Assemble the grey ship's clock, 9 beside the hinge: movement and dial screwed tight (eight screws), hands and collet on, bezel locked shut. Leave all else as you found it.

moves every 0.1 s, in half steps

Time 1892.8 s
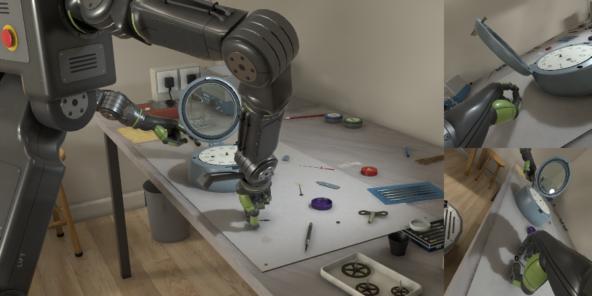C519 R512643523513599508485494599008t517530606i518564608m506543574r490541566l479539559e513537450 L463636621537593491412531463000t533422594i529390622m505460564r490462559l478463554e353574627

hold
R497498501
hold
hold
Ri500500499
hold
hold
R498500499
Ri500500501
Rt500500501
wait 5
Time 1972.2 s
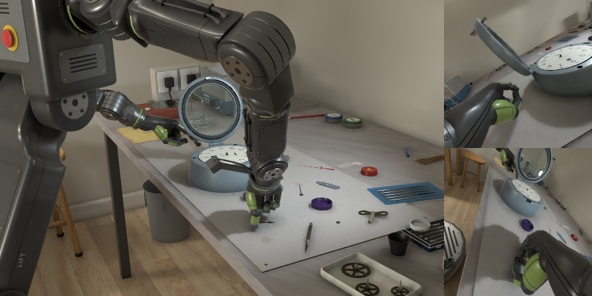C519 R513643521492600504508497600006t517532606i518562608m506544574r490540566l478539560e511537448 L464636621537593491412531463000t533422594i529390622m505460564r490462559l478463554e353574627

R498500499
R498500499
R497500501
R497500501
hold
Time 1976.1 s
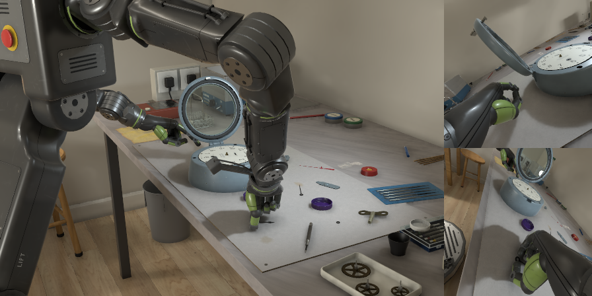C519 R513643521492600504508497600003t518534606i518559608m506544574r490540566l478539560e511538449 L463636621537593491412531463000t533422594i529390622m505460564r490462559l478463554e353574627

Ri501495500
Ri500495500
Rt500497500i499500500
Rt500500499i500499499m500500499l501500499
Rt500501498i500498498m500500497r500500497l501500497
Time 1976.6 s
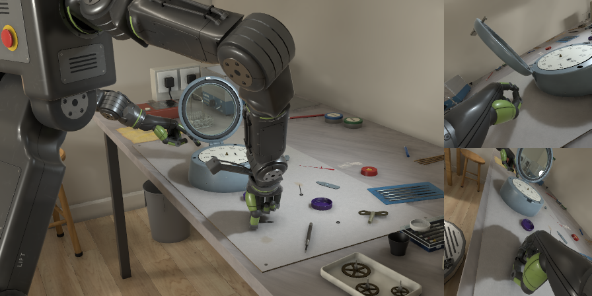C519 R513643521492600504508497600000t518535605i519556607m507544574r490540566l479539559e511538448 L463636621537593491412531463000t533422594i529390622m505460564r490462559l478463554e353574627

hold
Rt500502499i500497499m500500497r500500497l501500497
Rt500502500m500500497r500500497l501500497
R498500499t500502500i500498500m500500497
Rt500502500i500498500m500500497r500500497l500501498
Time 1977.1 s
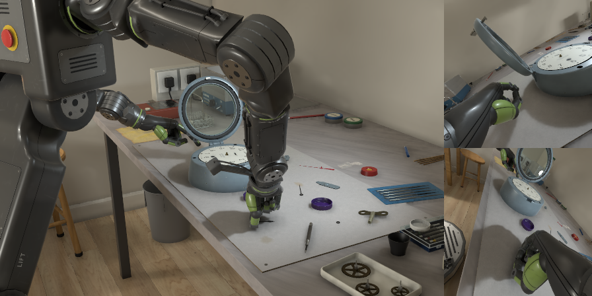C519 R513644521492600504508497600000t518537604i519552606m507544569r490540561l479539555e511538448 L463636621537593491412531463000t533422594i529390622m505460564r490462559l478463554e353574627

R497500501m500500497
Rt500502500m500500497r500501498l500501499
Rm500500497l500501499
Ri500499500m500501498l500501499
Rt500502500r499501499l500501499
hold
Rr500501499
hold
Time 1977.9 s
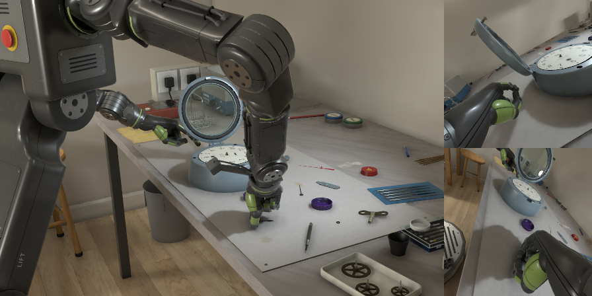C519 R513644521492600504508497600000t517539605i519551606m507545564r490542557l478541552e511538448 L463636621537593491412531463000t533422594i529390622m505460564r490462559l478463554e353574627

hold
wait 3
R498494499
R498490499
R498490499i500498500
hold
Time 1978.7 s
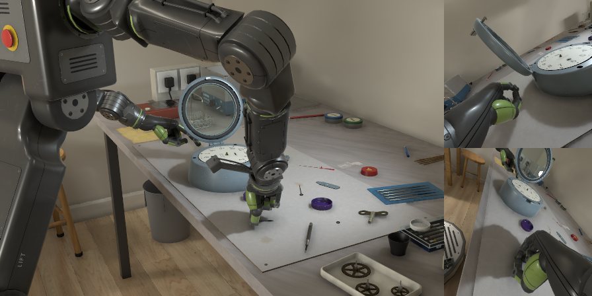C519 R513642521492600504508497600000t517539605i519551607m507545564r490542557l478541552e512537448 L464636621537593491412531463000t533422594i529390622m505460564r490462559l478463554e353574627

hold
R497498501t501503499i501498499
hold
Ri500497499
Ri500498499
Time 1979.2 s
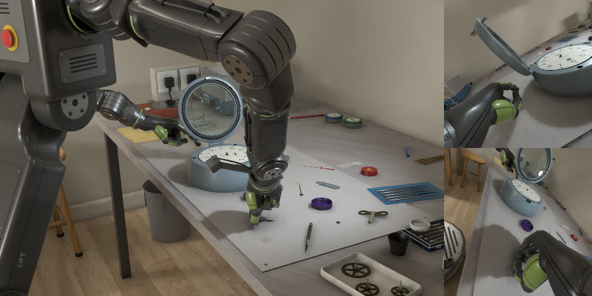C519 R513643521492600504508497600000t518539605i519551607m507545564r490542557l478541552e512537448 L464636621537593491412531463000t533422594i529390622m505460564r490462559l478463554e353574627

R499496502497500498500t500499500i499502500m500499503r500499502l501500501
R501494503495500497500t500495501i499508500m500499506r500498506l501498505
R505490503t500493503i499510501m500497506r500499505l500499504
R503494499497500498500t500494501i499508501m499500506e514484514 Le501500498
R501496498497500498500m499501505r500500502l500500502e511488512 Le501502498
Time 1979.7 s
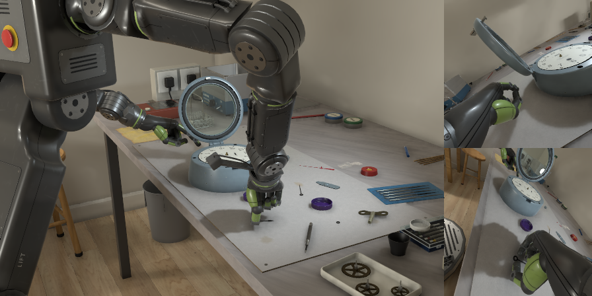C519 R514642521494600501508500600005t518533607i518561608m506543572r490541563l478540556e515533452 L464636621537593491412531463000t533422594i529390622m505460564r490462559l478463554e353574627

R501494498m500500502r500500502e504492508
R497498498498500499500m500500501r500500502l500500502
Rr500500502l500500501
hold
Rl500499501
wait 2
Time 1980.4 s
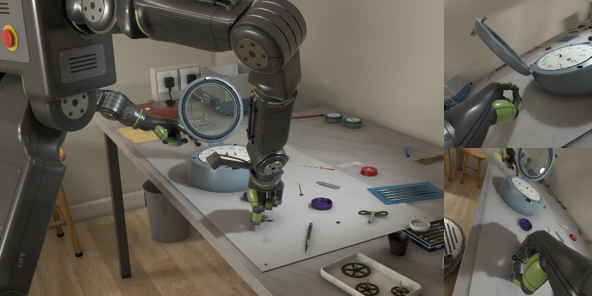C519 R514642521495600500508500600006t518532606i518562608m506543574r490540566l478539559e516532453 L464636621537593491412531463000t533422594i529390622m505460564r490462559l478463554e353574627

hold
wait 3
R493498503500500500500
R491500503
R492502504
R493504503
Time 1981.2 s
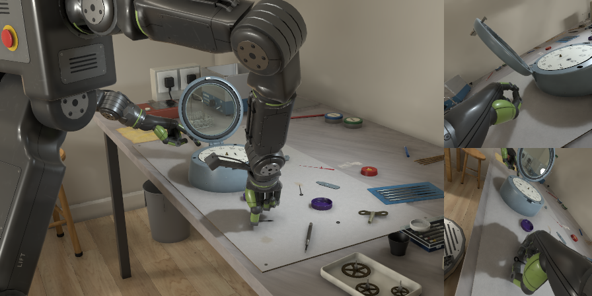C519 R513642522494600501508500600006t518532606i518562608m506543574r490540566l478539559e516533453 L464636621537593491412531463000t533422594i529390622m505460564r490462559l478463554e353574627

hold
hold
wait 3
R497500501
hold
R497500501
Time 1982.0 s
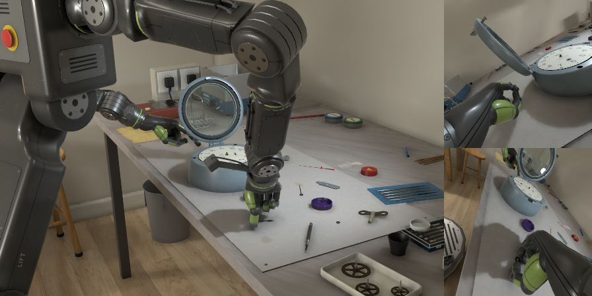C519 R513643522494600501508500600006t518532606i518562608m506543574r490540566l478539559e516534454 L464636621537593491412531463000t533422594i529390622m505460564r490462559l478463554e353574627

R498500499
R498500499
R498502499
hold
R498498499
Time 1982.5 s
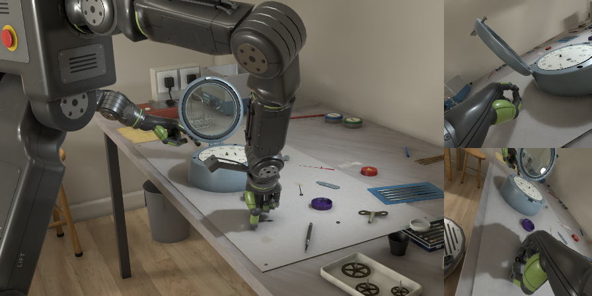C519 R513643522495600501508500600006t518532606i518562608m506543574r490540566l478539559e516534454 L463636621537593491412531463000t533422594i529390622m505460564r490462559l478463554e353574627

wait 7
R498500499
R497502498i499500501
hold
hold
R492502504504500501500
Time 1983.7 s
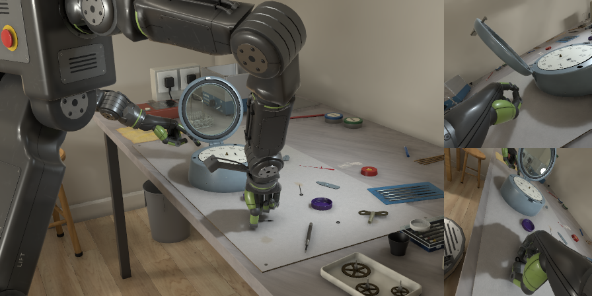C519 R513643522495600501508500600006t518532606i518562608m506543574r490540566l478539559e516534454 L463636621537593491412531463000t533422594i529390622m505460564r490462559l478463554e353574627

R491502506506498502500e486522481
R498502496506500502500e473522472
R502502489503502499500i499502501
R502502489
hold
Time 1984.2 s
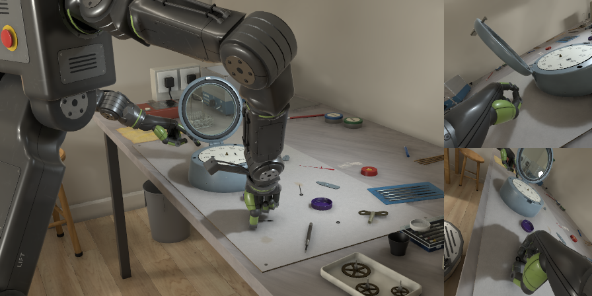C519 R513643522494600504508496600005t518533606i518562608m506543574r490540566l478539559e512538449 L463636621537593491412531463000t533422594i529390622m505460564r490462559l478463554e353574627

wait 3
Rt499498501
Ri499500500
hold
Rt500498502
hold
hold
R495502504497498501500i499499501
R495502504496498499500t499497502
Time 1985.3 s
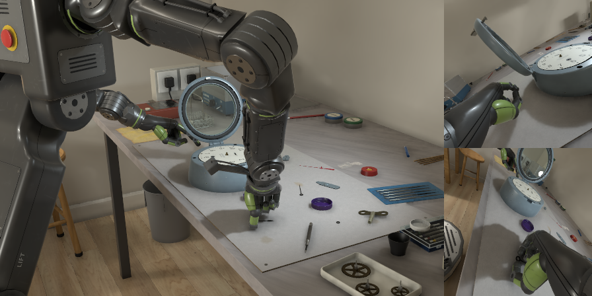C519 R513643522494600503508497600006t517532606i518562608m506543574r490540566l478539559e513537451 L463635621537593491412531463000t533422594i529390622m505460564r490462559l478463554e353574627

R498502499496500499500
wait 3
Ri499501500
Rt500498501
hold
Rt500498501
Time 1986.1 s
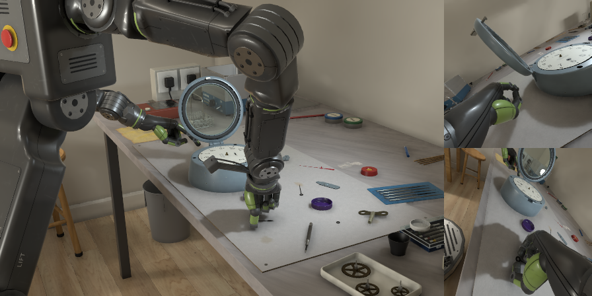C519 R513643522495600502508499600006t517532606i518562608m506543574r490540566l478539559e515535452 L463636621537593491412531463000t533422594i529390622m505460564r490462559l478463554e353574627

R498502499
hold
hold
Rt500503501i500496501
Rt500504500
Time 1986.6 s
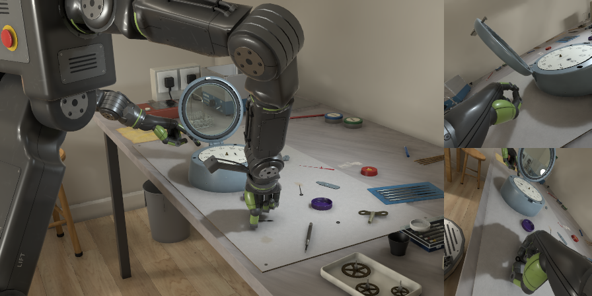C519 R513643522495600502508499600004t517533607i518560608m506543574r490540566l478539559e515535453 L463636621537593491412531463000t533422594i529390622m505460564r490462559l478463554e353574627

Ri500495500
Rt500503500i501495500
Rt500501500i500497500
Rt500500499i500498499
Rt501502497i501496497m500500497r500500497l501501498
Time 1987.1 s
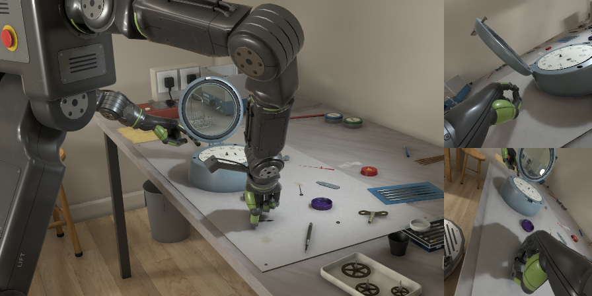C519 R513643522495600502508499600001t517535606i518558608m506543574r490540566l478539559e515535453 L463636621537593491412531463000t533422594i529390622m505460564r490462559l478463554e353574627

hold
Rt501504498i501495498m500500497r500500497l501501497
Rm500500497r500500497
Rm500500497r500500497l500500498
Rm500500497r500500497l500500498
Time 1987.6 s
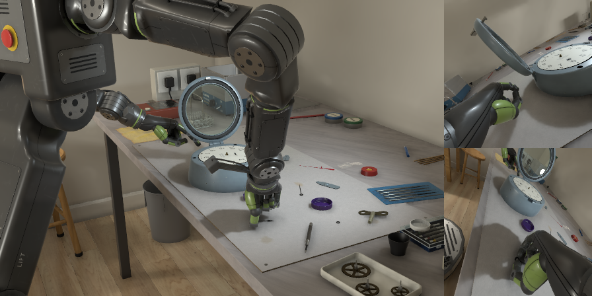C519 R513643522495600502508499600001t518534606i519557607m506543568r490540560l479540555e515535453 L463636621537593491412531463000t533422594i529390622m505460564r490462559l478463554e353574627

hold
Rm500500497r500501497l500501498
hold
Rm500500497l500501498
Rm500501498r499501498l500501498
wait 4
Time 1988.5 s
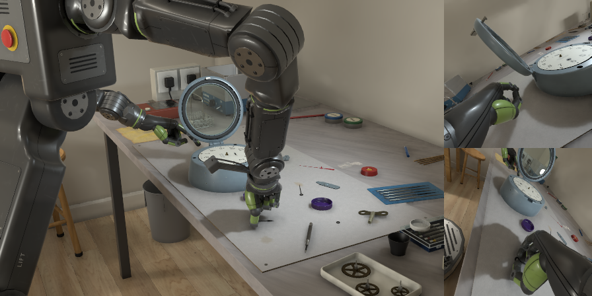C519 R513643522495600502508499600002t518534606i519557607m506544563r490542556l478542551e515535453 L463636621537593491412531463000t533422594i529390622m505460564r490462559l478463554e353574627

R497492498
R497486498
R497482501
R497480501i501496498m500501499r500501500
Rt500502499i500498499m500500501r500501501l500499501
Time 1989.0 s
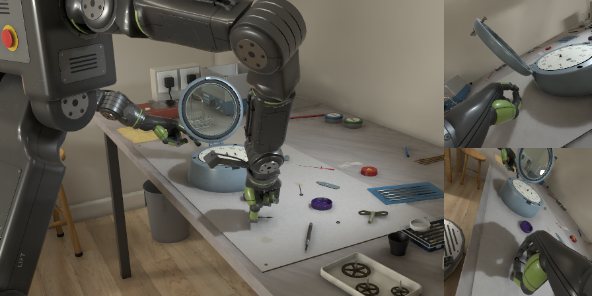C519 R513640522495600501508499600002t518534606i519557608m506545563r490542556l478542551e516532453 L464636621537593491412531463000t533422594i529390622m505460564r490462559l478463554e353574627

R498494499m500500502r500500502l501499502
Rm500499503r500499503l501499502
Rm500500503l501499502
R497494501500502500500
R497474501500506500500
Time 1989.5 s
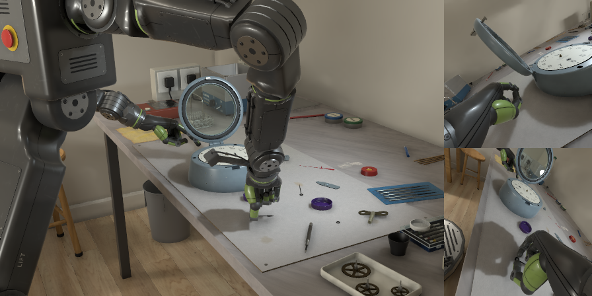C519 R513640522494600501508499600002t518534606i518557608m506544567r490541559l479540554e516531453 L464636621537593491412531463000t533422594i529390622m505460564r490462559l478463554e353574627

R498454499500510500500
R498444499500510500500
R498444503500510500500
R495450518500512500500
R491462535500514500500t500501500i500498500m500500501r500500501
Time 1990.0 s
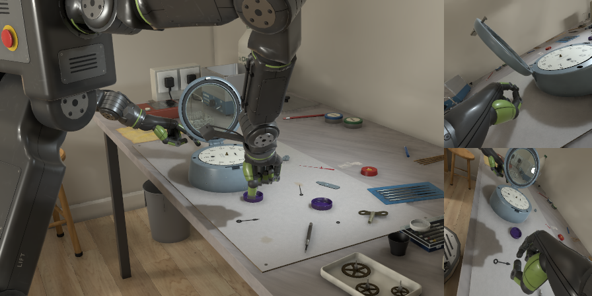C519 R513626523495600502518499598000t518536605i519556607m506544567r490541559l479540554e518518455 L463636621537593491412531463000t533422594i529390622m505460564r490462559l478463554e353574627

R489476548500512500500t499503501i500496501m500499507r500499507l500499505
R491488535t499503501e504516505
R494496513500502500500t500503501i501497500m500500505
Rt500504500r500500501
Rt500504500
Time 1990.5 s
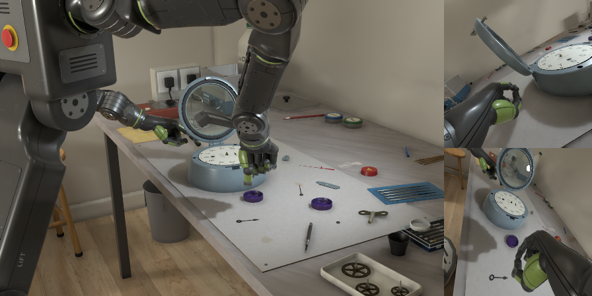C519 R511624530495600502523499597000t517540606i520552608m506543574r490540566l478539559e519519457 L464636621537593491412531463000t533422594i529390622m505460564r490462559l478463554e353574627

R495502497500496500500t500492500i499510500
R486520488499486502500
R478534483501478503500i498507500
R476534482501478503500
R479530484499480504500
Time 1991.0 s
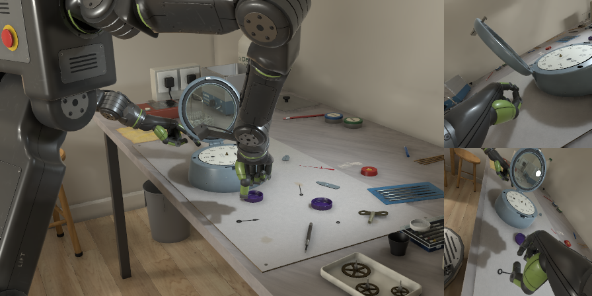C519 R508630527493600501510500599006t517532606i518561608m506544574r490540566l478539559e518524455 L464636621537593491412531463000t533422594i529390622m505460564r490462559l478463554e353574627

R484524484498484503500
R489518488499488502500e490524486
R492514494500492500500
R489518495502492501500
R487522494502492501500
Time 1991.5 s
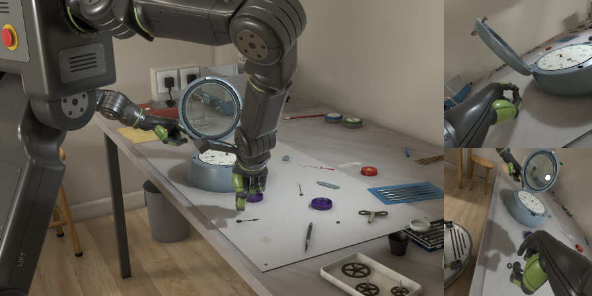C519 R505636524491600500501500600006t517532606i518561608m506544574r490540566l478539559e516530452 L463636621537593491412531463000t533422594i529390622m505460564r490462559l478463554e353574626

R494514498502492501500
R494516498499494502500
R497516501
R497516501e496522499
R498514499500498500500
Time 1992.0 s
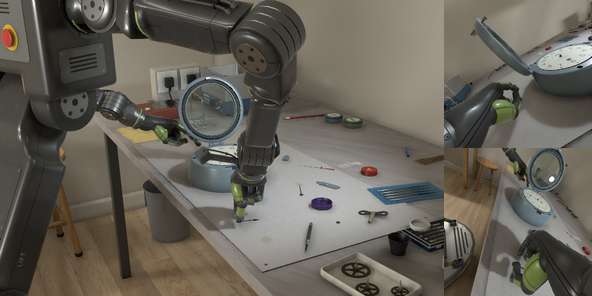C519 R504640524490600499497500600006t517532606i518561608m506544574r490540566l478539559e515535453 L464636621537593491412531463000t533422594i529390622m505460564r490462559l478463554e353574626

R495506497
hold
hold
hold
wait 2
R494498498
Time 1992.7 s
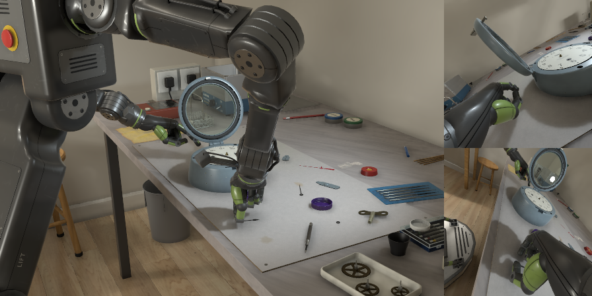C519 R504641524490600499496500600006t517532606i518561608m506544574r490540566l478539559e515536452 L463636621537593491412531463000t533422594i529390622m505460564r490462559l478463554e353574627

R491500496
R486500496
R486500496
R489500498
R494502498
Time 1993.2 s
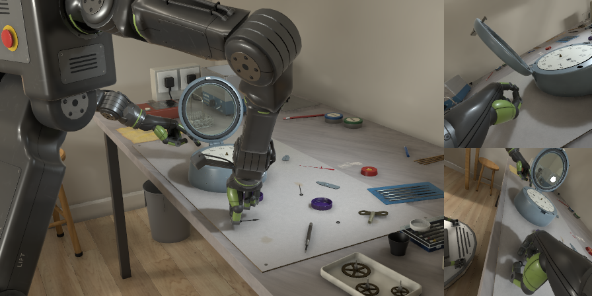C519 R502642523490600499496500600006t517532606i518561608m506544574r490540566l478539559e514537451 L463636621537593491412531463000t533422594i529390622m505460564r490462559l478463554e353574627

hold
hold
R497498501
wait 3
R498500499
R498502499
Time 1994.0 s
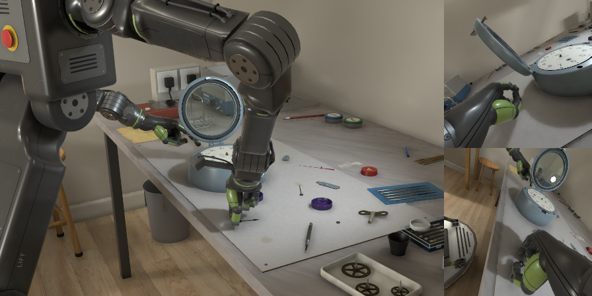C519 R502643523490600499496500600006t517532606i518561608m506544574r490540566l478539559e514538451 L463636621537593491412531463000t533422594i529390622m505460564r490462559l478463554e353574627

hold
R497500501
R497500501
hold
R498500499
R498502499i500501500
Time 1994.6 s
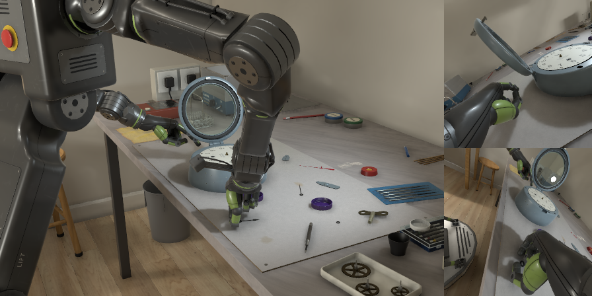C519 R501643523490600500496500600006t517532606i518561608m506544574r490540566l478539559e513538451 L463636621537593491412531463000t533422594i529390622m505460564r490462559l478463554e353574627

R498502499
R498498499i500501500
hold
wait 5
R497500501t500501500
R497502501
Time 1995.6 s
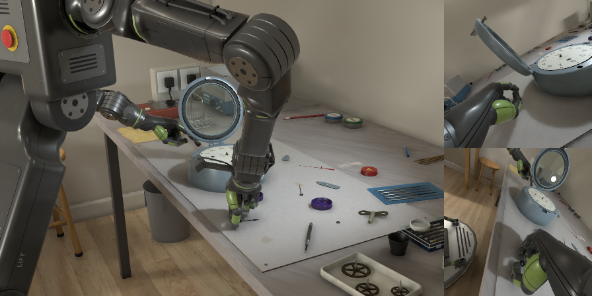C519 R502643523490600500496500600006t517532606i518562607m506544574r490540566l478539559e513538451 L463636621537593491412531463000t533422594i529390622m505460564r490462559l478463554e353574627

hold
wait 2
R498494499t500500501i499500501
R498490499
R497492501
hold
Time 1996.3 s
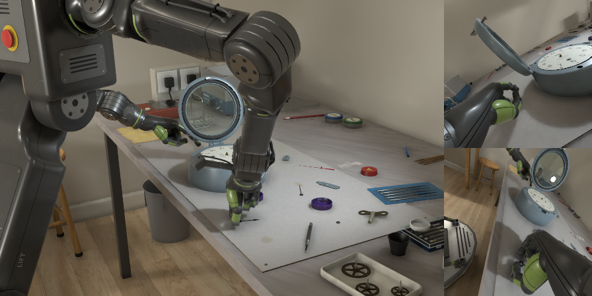C519 R502642523490600499496500600006t517532607i518562608m506544574r490540566l478539559e514537451 L464636621537593491412531463000t533422594i529390622m505460564r490462559l478463554e353574627

hold
hold
R503496499
R507496497
R509496497
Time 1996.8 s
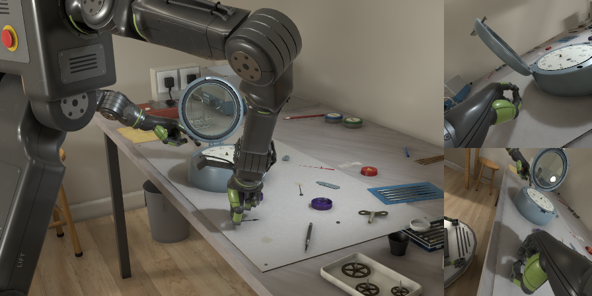C519 R503642523490600499496500600006t517532607i518562608m506544574r490540566l478539559e514537451 L463636621537593491412531463000t533422594i529390622m505460564r490462559l478463554e353574627

R508496498
R508498498
R506500499
R501500498
hold
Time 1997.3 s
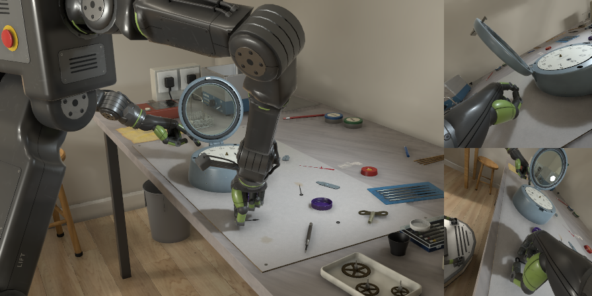C519 R504642522490600499496500600006t517532607i518562608m506544574r490540566l478539559e515535453 L463636621537593491412531463000t533422594i529390622m505460564r490462559l478463554e353574627

hold
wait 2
R497500501
hold
R497500501e503498507
R498500499e504496508
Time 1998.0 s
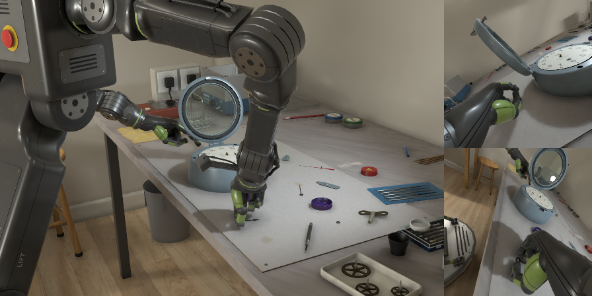C519 R504643522490600499496500600006t517532607i518562608m506544574r490540566l478539559e516536453 L464636621537593491412531463000t533422594i529390622m505460564r490462559l478463554e353574627

R500500500
R498502499
hold
R497498501
hold
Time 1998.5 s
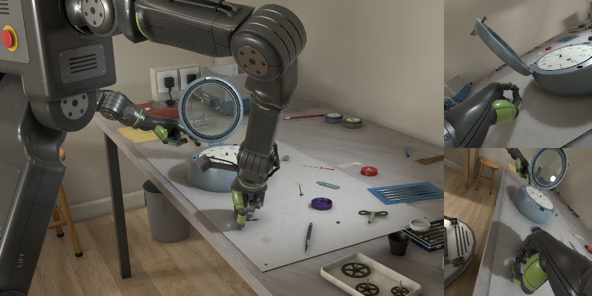C519 R504643522490600499496500600006t517532607i518562608m506544574r490540566l478539559e516535454 L463636621537593491412531463000t533422594i529390622m505460564r490462559l478463554e353574627

hold
R498498499t500500499i500500499
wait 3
R497500501i500500501
R496502499
R497502498
R497502498
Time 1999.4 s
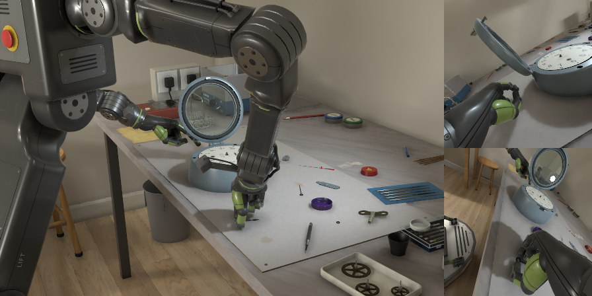C519 R504643523490600500496500600005t517532606i518561607m506544574r490540566l478539559e516536454 L463636621537593491412531463000t533422594i529390622m505460564r490462559l478463554e353574627

Rt500500501i500501501
hold
Rt500499501
hold
Rt500504501i500496501
hold
Rt500504500i500495500
Rt500498500i500499500
